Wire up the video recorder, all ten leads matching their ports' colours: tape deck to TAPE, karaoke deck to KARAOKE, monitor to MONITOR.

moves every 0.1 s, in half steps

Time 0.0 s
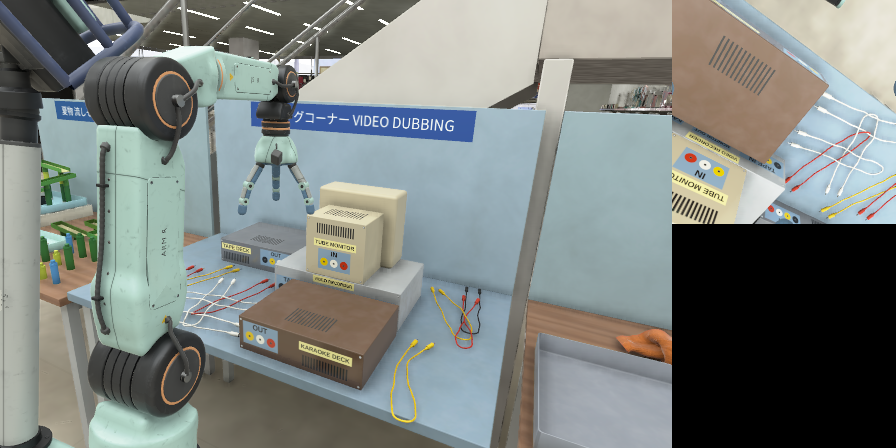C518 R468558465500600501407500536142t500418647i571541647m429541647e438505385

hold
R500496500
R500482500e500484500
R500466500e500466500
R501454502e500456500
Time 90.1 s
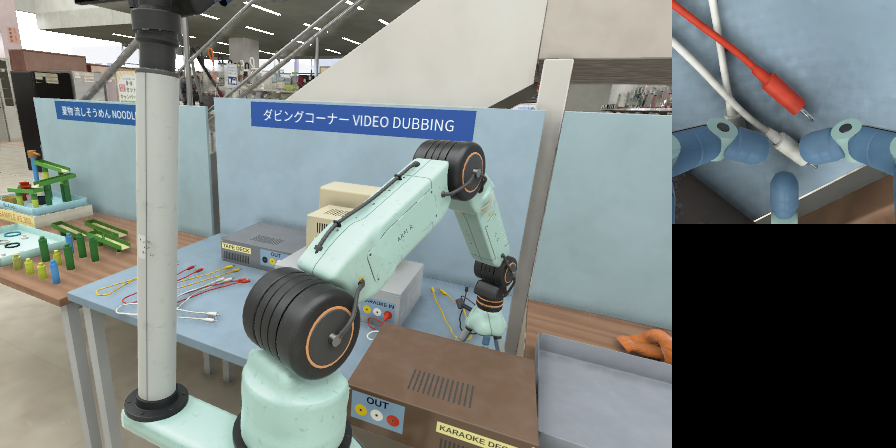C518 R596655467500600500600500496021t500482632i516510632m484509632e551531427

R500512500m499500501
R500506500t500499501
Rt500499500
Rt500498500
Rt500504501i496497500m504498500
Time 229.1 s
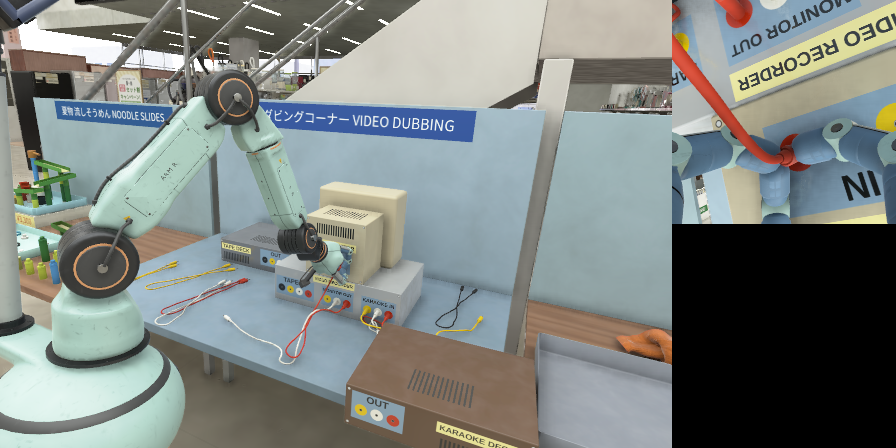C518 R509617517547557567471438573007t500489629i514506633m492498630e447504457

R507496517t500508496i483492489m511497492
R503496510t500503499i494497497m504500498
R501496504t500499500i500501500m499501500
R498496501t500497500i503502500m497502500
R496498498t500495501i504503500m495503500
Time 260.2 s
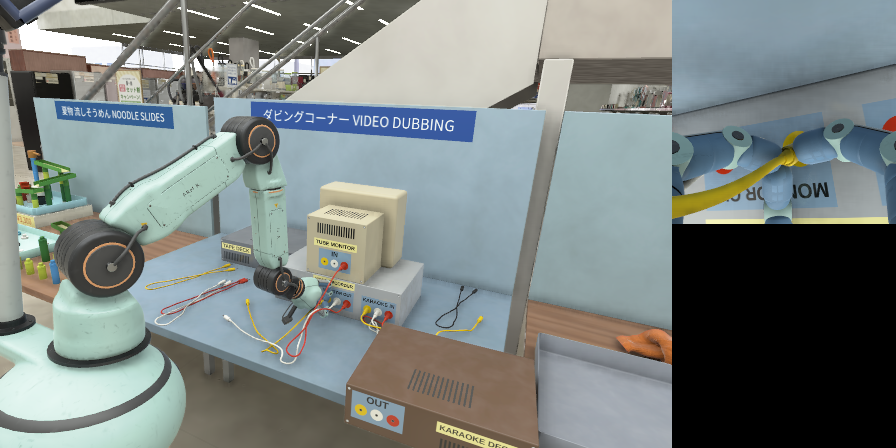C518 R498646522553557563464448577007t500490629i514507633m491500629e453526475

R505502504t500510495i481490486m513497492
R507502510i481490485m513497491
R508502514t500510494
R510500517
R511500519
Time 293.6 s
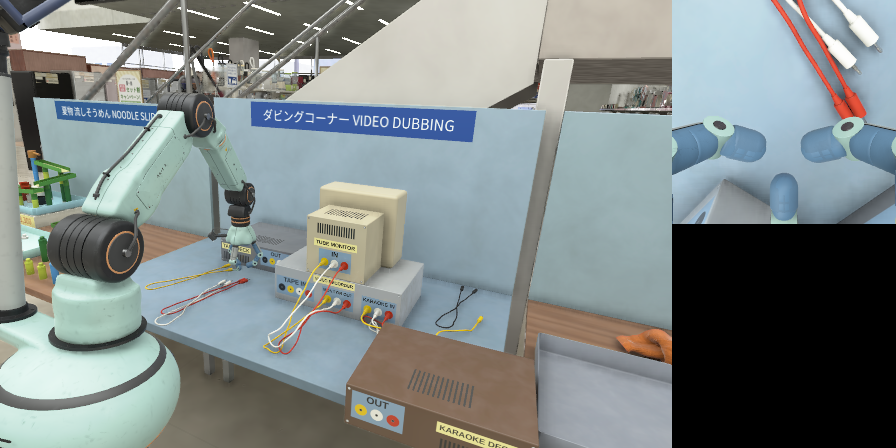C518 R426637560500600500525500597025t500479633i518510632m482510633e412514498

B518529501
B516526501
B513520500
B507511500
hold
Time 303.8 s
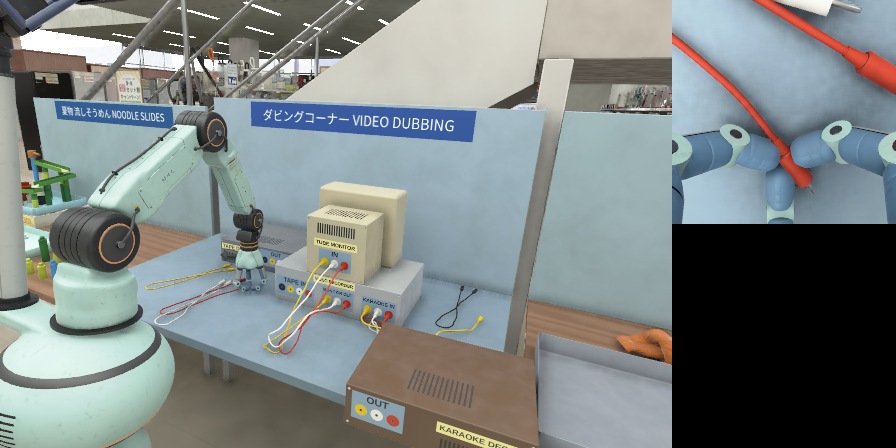C518 R433658561500600500567500574008t500489631i512506632m490503631e415525514

R502464499503498500500
R504448495507496500500t500506497i487493492m510498494
R513432481516492495500
R526426464524488492500
R539442442528486487500
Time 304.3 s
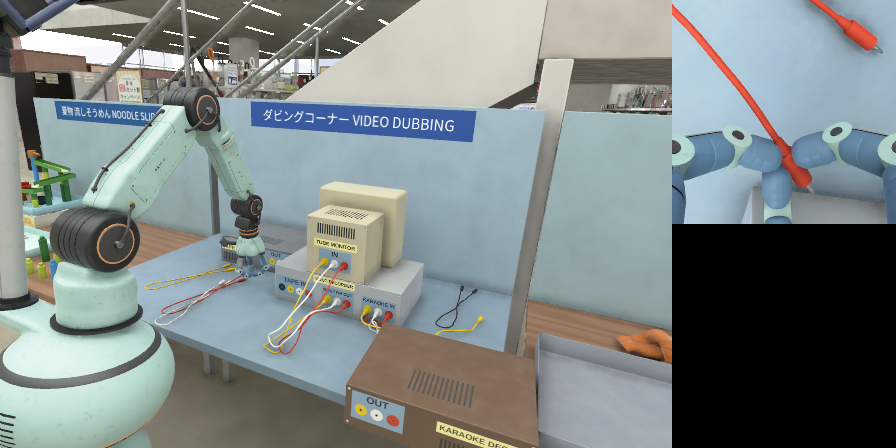C518 R437642555504599515561486578006t500490631i512507632m490501630e413511504

R550468426525488484500
R552486425516488478500
R548496430508488474500
R543500434505486469500
R549502427502486466500
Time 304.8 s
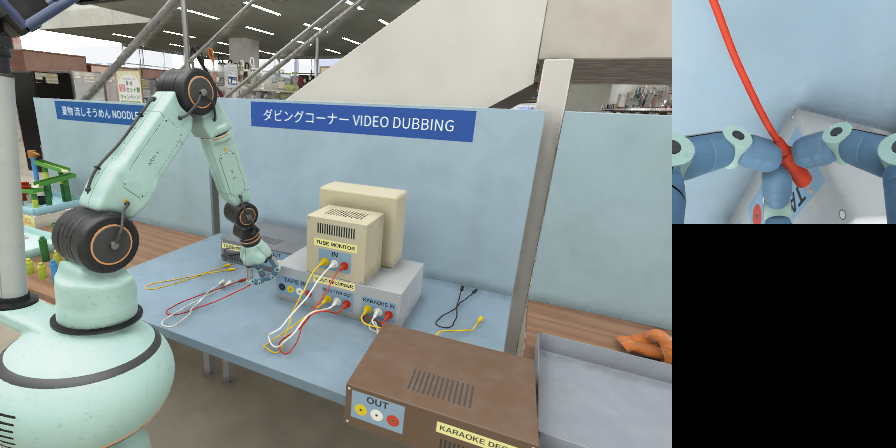C518 R450638537523593529545463581006t500490631i512508632m490501630e415501491

R554506418494486462500
R559510418487486458500
R557518429479486458500
R555534457476486463500
R553546481479490471500
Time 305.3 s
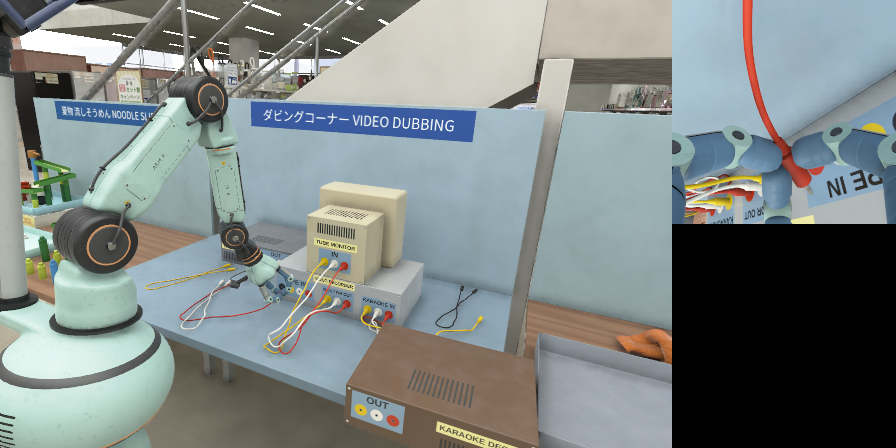C518 R467643520551583521520464591006t500490631i512508632m490501630e422505492

R546544501486494481500
R536534508492496489500
R523522508
R515514507
hold
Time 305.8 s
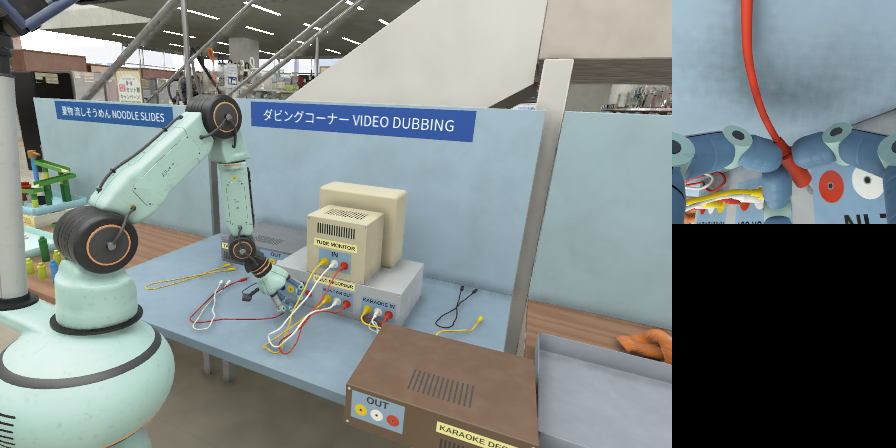C518 R474650521556580518515468593006t500490631i512508632m490501630e428515498

R501502502
hold
hold
R508502507500496497500
R513506515500494497500
R516506518500492497500
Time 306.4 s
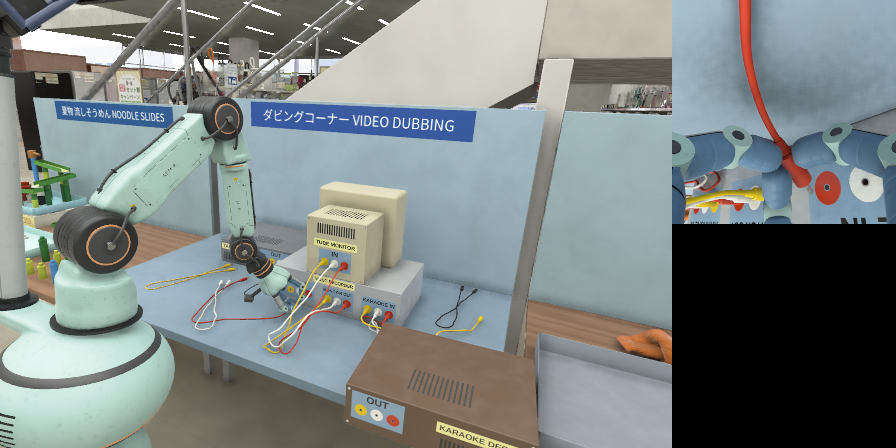C518 R476651523557580520513467594006t500490631i512508632m490501630e429516499

R517506517500492497500
R516506515502492499500
R516506515502494499500
R519502516
R519502516
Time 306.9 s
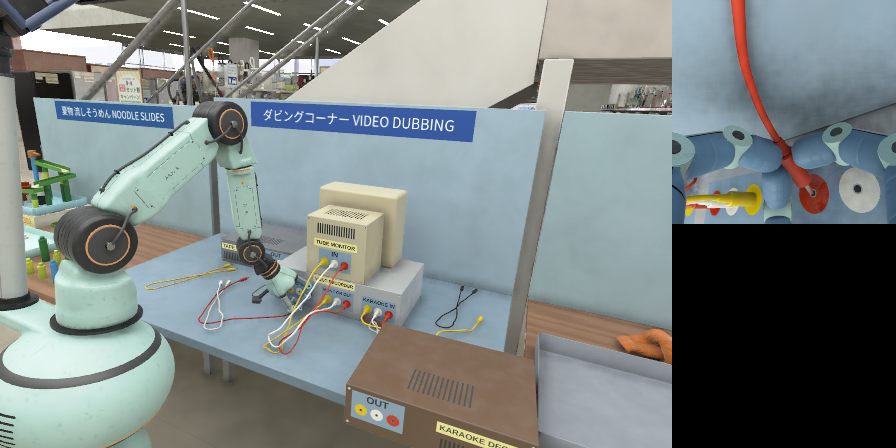C518 R480652527557579524507467594006t500490631i512508632m490501630e431519499

R513500511
hold
hold
R500498503508498497500
R500496503515492494500
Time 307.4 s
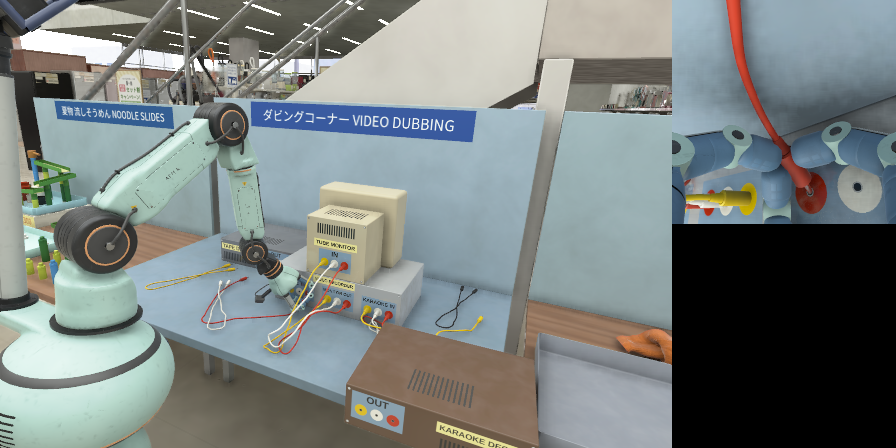C518 R482652529558578526506465593006t500490631i512507632m491500630e432519499

R500490500516480488500
R503486498514470482500
R503482498513462481500
R504480499514460482500t500507496i486492491m510500493
R506480501516460481500
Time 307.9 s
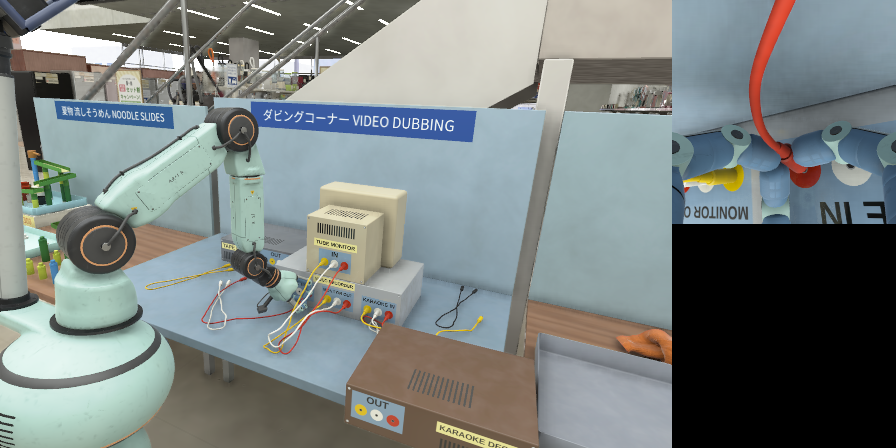C518 R482649528557565551476455586006t500489631i512507633m491499630e440522495

R507484502514464482500
R504490505509478489500
hold
R501496504503498498500
hold
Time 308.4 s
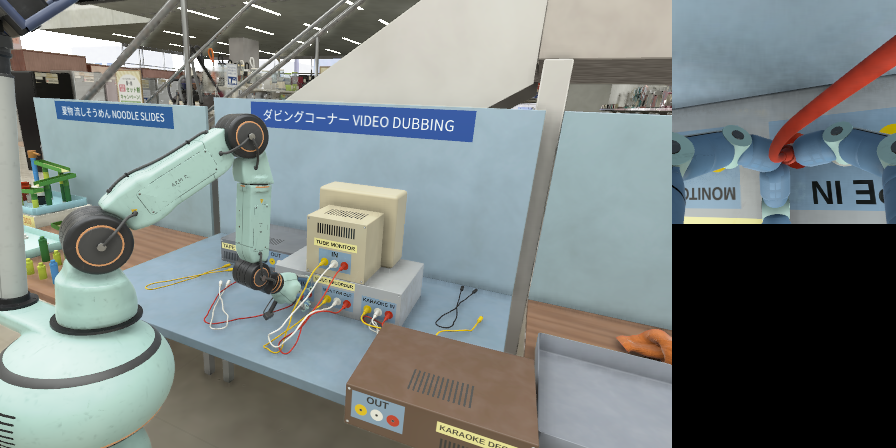C518 R482646529553556564458452577006t500490631i512508634m491499630e446525491

hold
R502500503t500508495i484490487m512499493
R504504505t500510493i481488484m514498490
R505502511t500511493i481488483m515498489
R508500514i481487483
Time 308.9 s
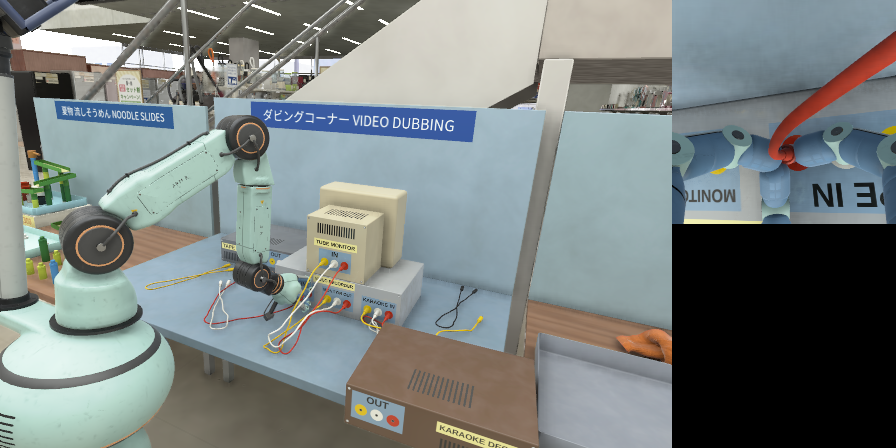C518 R483647529552556564458452577006t500490631i512508634m491499629e446526491

R509498516m515498490
R509500519
R509500516
hold
hold
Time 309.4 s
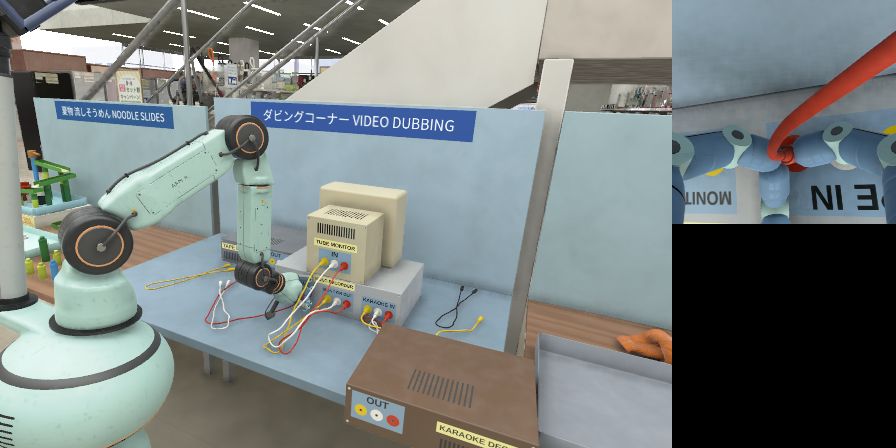C518 R483647530552556564458452577006t500490631i512508633m491498629e446526491

R510500520
R513500525
R511500519
R508500511t500509495i485491489m511497492
R506500508t500503499i494497497m504500498
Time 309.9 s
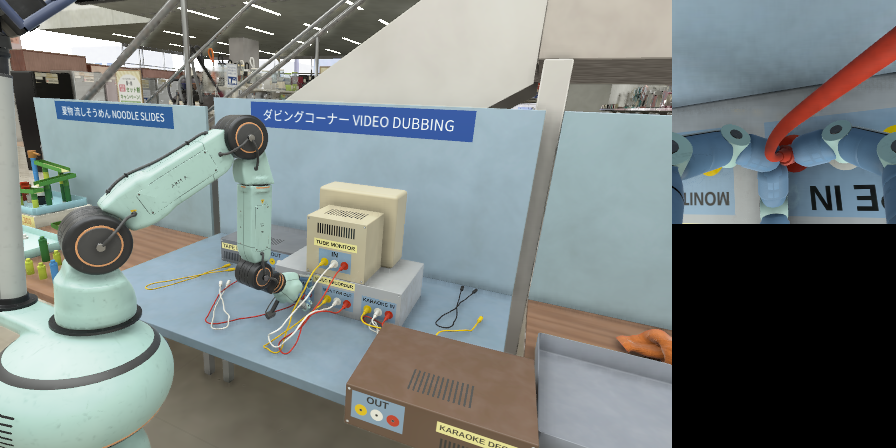C518 R483647531552556564458452577007t500489630i512507633m491497629e445526491

R504500505t500499500i500501500m499501500
R503500500t500497500i503502500m497502500
R502500499t500495500i504503500m495503500
R499494496t500491502i506504500m492508502
R497488492498502501500t500493502i505503500m493509503
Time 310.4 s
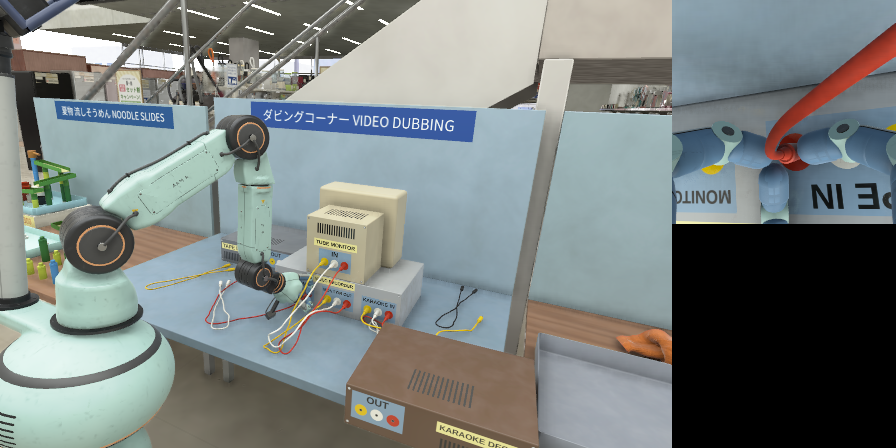C518 R484646530553556564458452577017t500483631i516510633m487501630e446525491

R499476491493510508500t500497502i502501500m495508503
R501466492488518514500
R499462491487524519500i499499500m499503501
R493460490486530525500
R490464490487532529500
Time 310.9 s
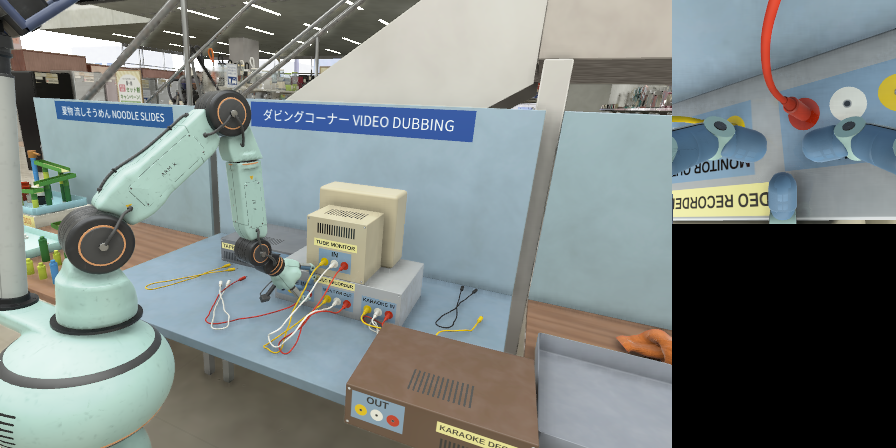C518 R483638527554569549479455587025t500480633i518510633m482510633e434510488

R489466491491534531500
R490470493494536532500
R491476494497532530500
R496486498499518518500
R500496500499506508500
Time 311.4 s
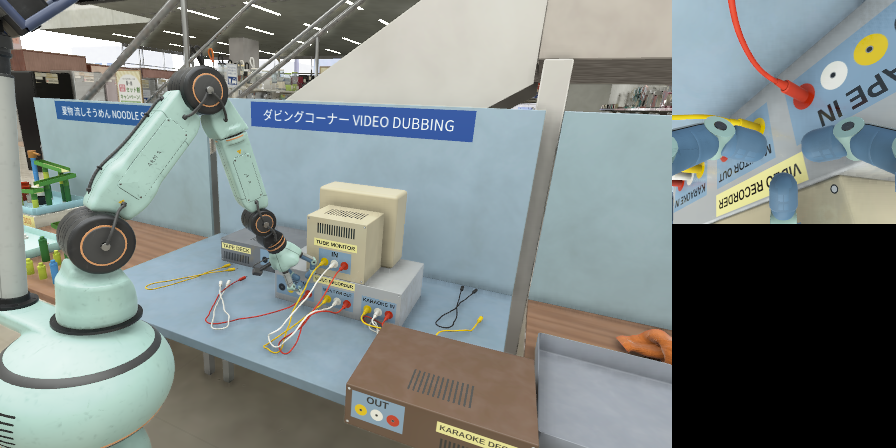C518 R480632525545584532514458590025t500480633i518510633m482510633e424501483

hold
hold
R482482493501500502500
R462462488502500506500
R436446494501498509500
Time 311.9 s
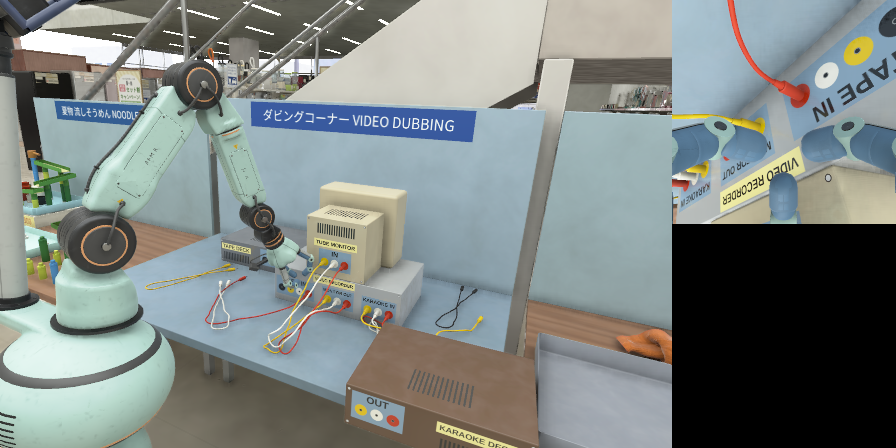C518 R476628524542585532516458589025t500480633i518510633m482510633e420497480

R417446509501496514500
R414466531497494520500
R419490552494490522500
R421504568491488521500
R417510580491488521500
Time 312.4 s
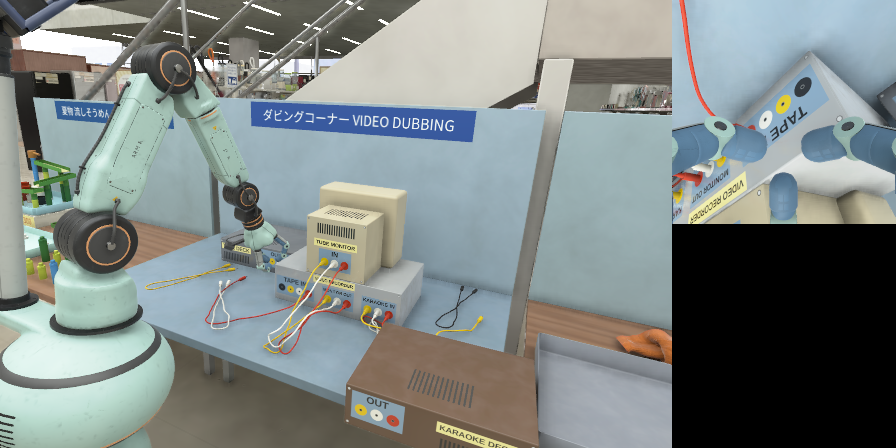C518 R454621532526592531516464592025t500480633i518510633m482510633e409491477

R412516587488488521500
R409518589484488522500
R414520590481490519500
R418526592482490516500
R428538592482494513500
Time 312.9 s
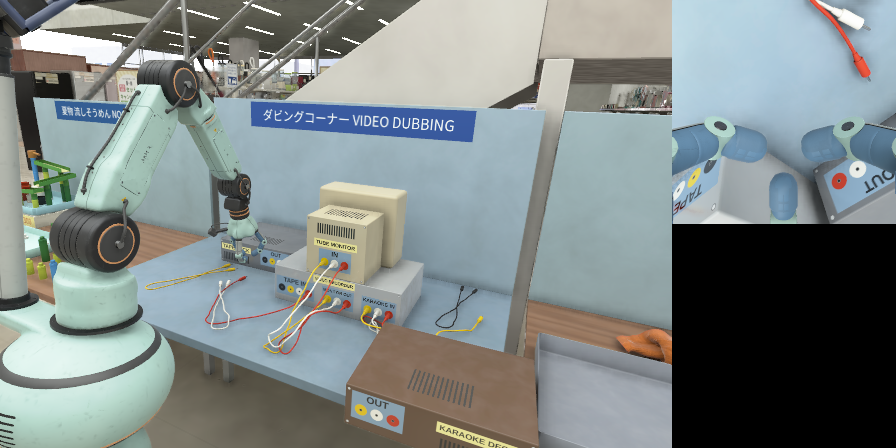C518 R431626555507598518512482598025t500480633i518510633m482510633e405499492

R444550593483496510500
R461564593484500509500
R479576590486502505500
R491578569488504504500
R499568536491504501500
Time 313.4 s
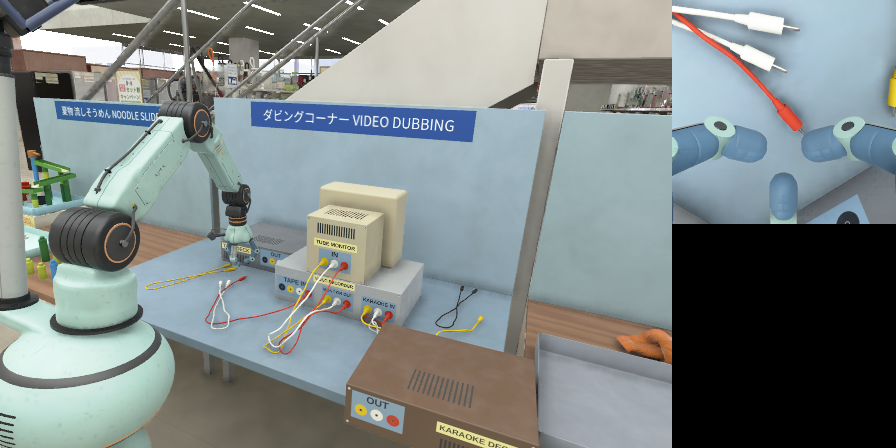C518 R421643578501600502514498599025t500480633i518510633m482510633e405522515

R501548512496502501500
R500522503
hold
hold
hold
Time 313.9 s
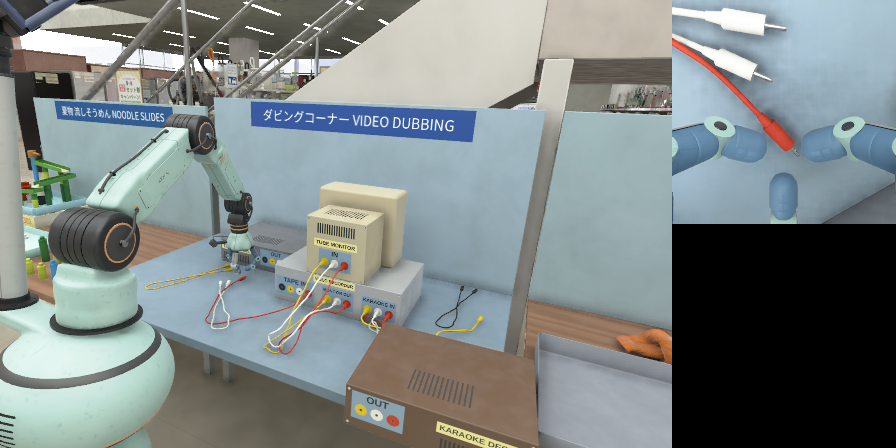C518 R421650579501600500514500599025t500480633i518510633m482510633e406527519

R506514491501508502500
R507528482501514502500
R507534485
R504532495
R500526500
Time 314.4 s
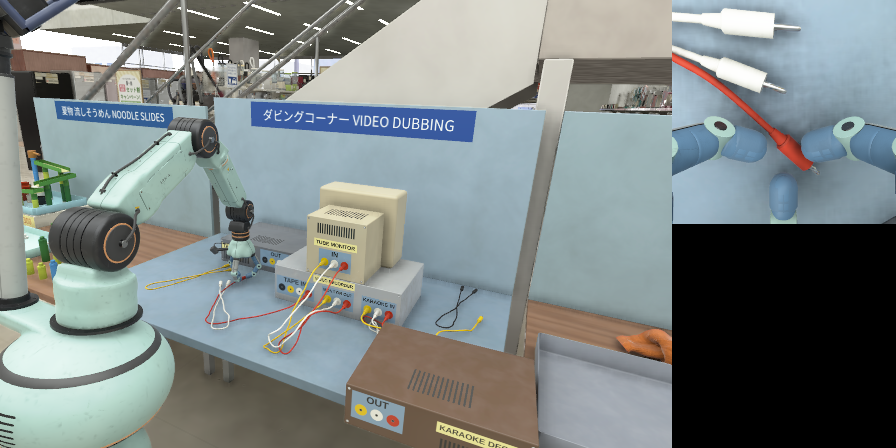C518 R422656577500600500520500598025t500480633i518510633m482510633e408530520

R500518500
R499510498
hold
R499504498500502500500
Rt500504500i496498500m504498500
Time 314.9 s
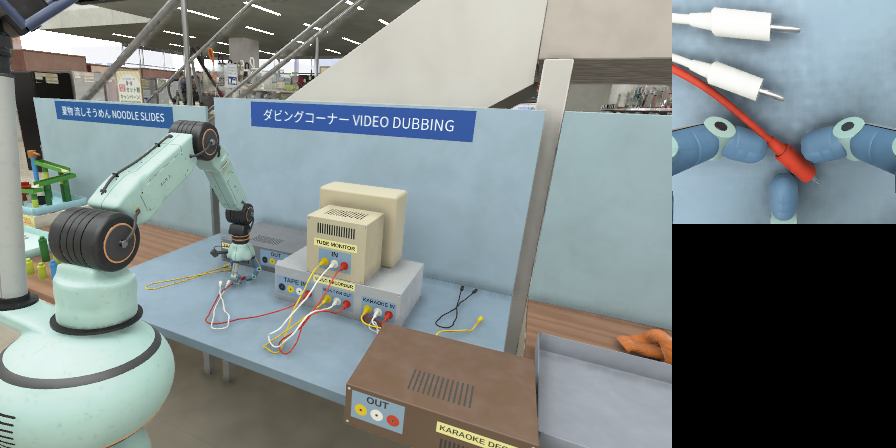C518 R422658577500600501521499598024t500480632i518510632m482510632e408532521

R500504500500500500500
Rt500504500i496498500
Rt500503501i496498501m504498501
Rt500503501i501500501m504498501
Rt500504500m504498500
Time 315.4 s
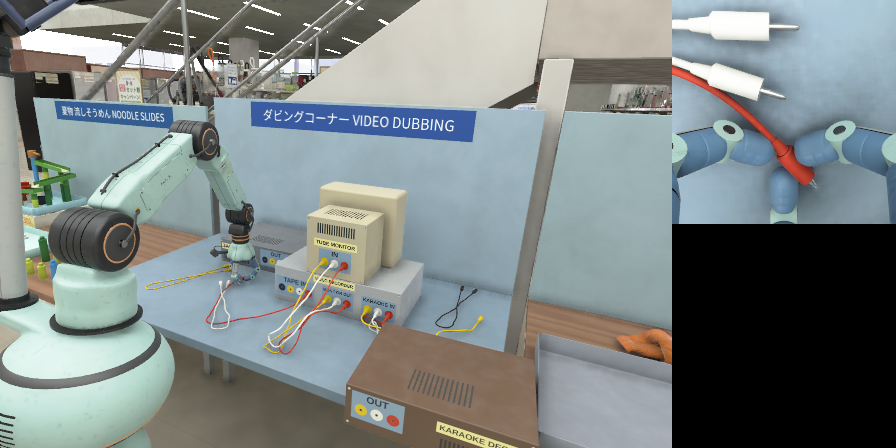C518 R422658577500600501521499598014t500485633i514508633m487507633e408531521

Rt500505500m499500500
R499506498t500505500
Rt500504500
Rt500499500i500499500m501500500
Rt500502498i495496497m506497497
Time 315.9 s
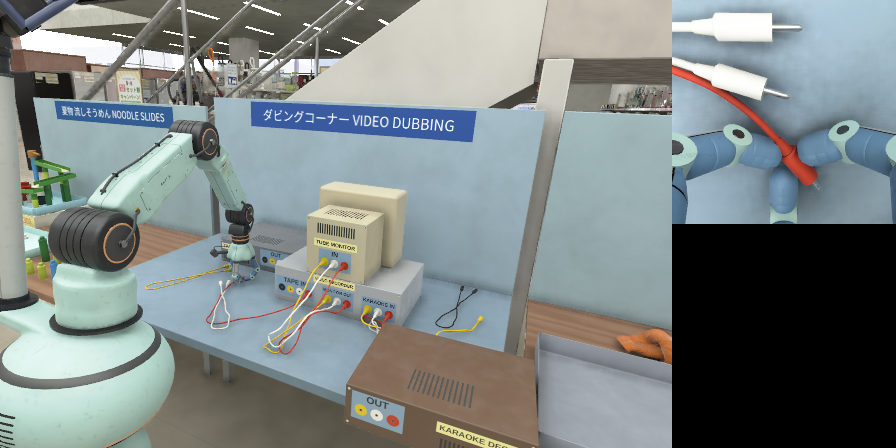C518 R422658577500600501521499598012t500489632i515510632m487507632e408531521

Rt500506496i491494494m510495494
Rt500508495i488492492m511494492
hold
hold
R502494499
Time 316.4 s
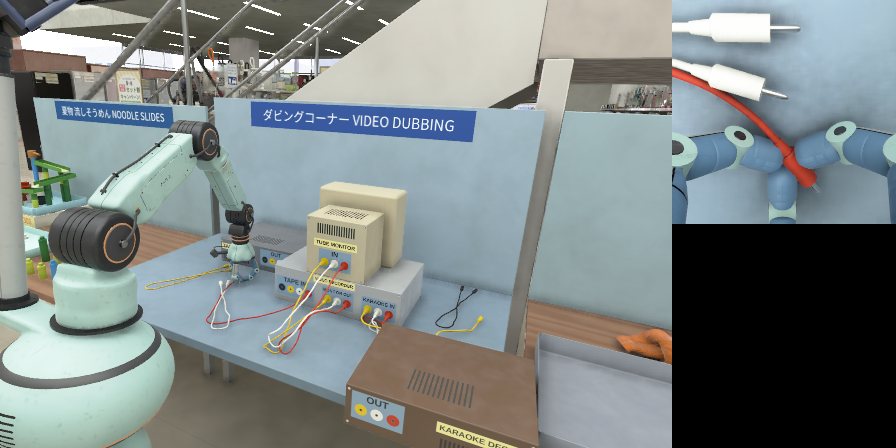C518 R422658577500600501521499598007t500491631i513508631m491504630e408532521

R502484499
R505466496505500504500
R511454495513502508500
R525456490527506510500
R535464487536508508500
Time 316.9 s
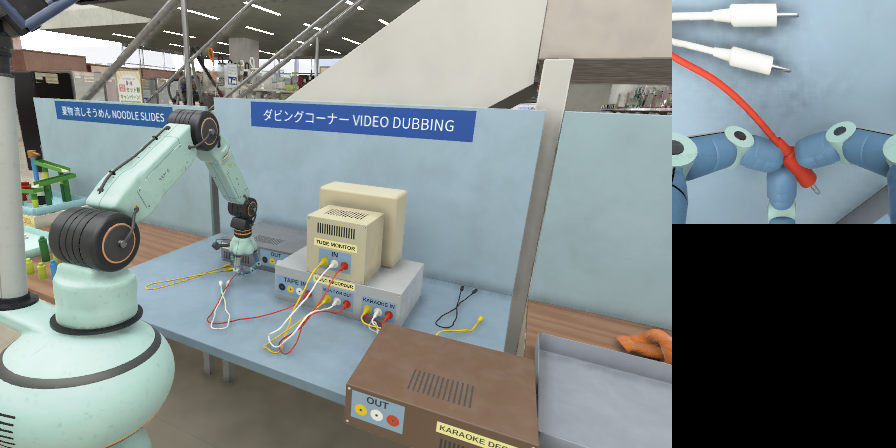C518 R425650576495599512523490597007t500491631i513509631m491503630e410523515

R535476487534508502500
R527486490528506497500
R521492492522504493500
R523492491522506489500
R529490486512508476500
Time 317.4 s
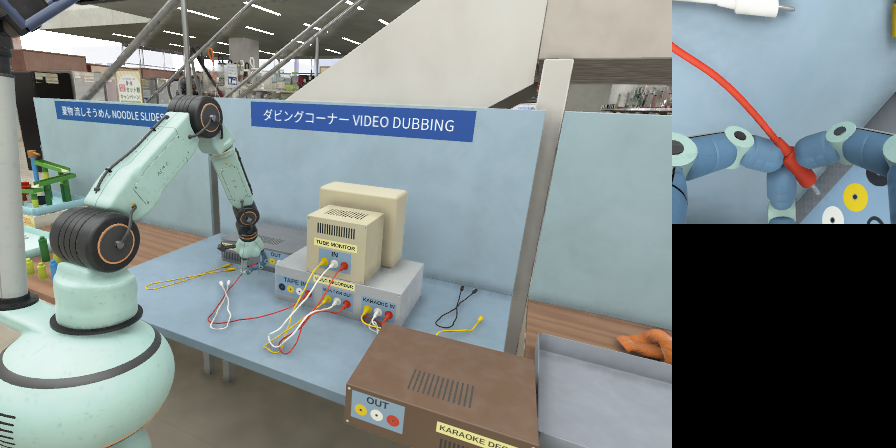C518 R432645574500593537528464589007t500491631i513509631m491503630e414515507

R537488486504508462500
R537488490503506456500
R539490492500504456500
R533496498493504463500
R527502503484506472500
